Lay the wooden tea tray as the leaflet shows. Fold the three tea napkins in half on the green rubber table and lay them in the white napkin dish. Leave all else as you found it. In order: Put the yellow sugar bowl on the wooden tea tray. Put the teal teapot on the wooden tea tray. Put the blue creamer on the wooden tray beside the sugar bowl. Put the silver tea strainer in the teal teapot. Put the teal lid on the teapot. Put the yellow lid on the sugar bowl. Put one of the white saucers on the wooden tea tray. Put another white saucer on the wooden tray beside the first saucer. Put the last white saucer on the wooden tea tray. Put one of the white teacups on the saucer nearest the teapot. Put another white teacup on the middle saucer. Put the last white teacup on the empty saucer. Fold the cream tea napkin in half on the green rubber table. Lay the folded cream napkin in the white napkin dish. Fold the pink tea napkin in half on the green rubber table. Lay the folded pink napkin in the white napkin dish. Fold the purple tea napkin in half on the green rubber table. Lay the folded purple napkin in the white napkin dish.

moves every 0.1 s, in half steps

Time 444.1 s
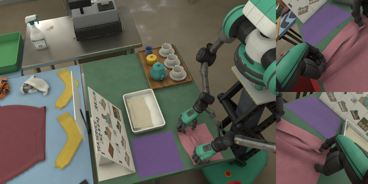C547 R547817469500600492404498471046t515520624i521571625m504591625r487570622l473575609e584769565 L560819426500600507600499508000t517455619i521441624m504441623r488437622l472437610e658746389

R509510504t500503500i500496500m500499500r500494500l500496500 L510508500t501490496i499512497m500505500r500506500l500504500
R510508502t500503500i500495500m500499500r500494500l500496500 L513508499t501488495i500513496m501505499r500506500l500504500
R512508503t500503500i500495500m499499500r500494500l500495500 L513508499t501488495r500504500l500504500
R512508503t500503500i500495500r500494500l500495500 L515510499i499515495m501506498r500503500
R509508504t500503500i500494500r500494500l500495500 L514510501t500488495i499515495l500502500
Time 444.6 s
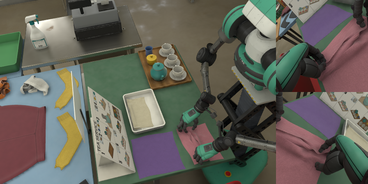C547 R549817469500600492404498470041t515524624i521567626m504594624r487560622l472568609e585769565 L561819426500600507600500508000t518453619i521441625m505441624r488445622l472443610e659745389

R509508504503500495500t500503500i500493499m500499501r500494499l500495500 L514508501m500507498r500502500l500502500
R511508505t500503500i500493499r500494499l500495500 L515508499i500516494m500507498
R511508505t500503500i500492499r500494500l500495500 L515510499t501487494i499516494m500508498r500502500l500502500
R511508505t500503500m500499501r500495500l500495500 L515510499
R511510505t500504500i500495499r500495500l500494500 L515508499r500502500
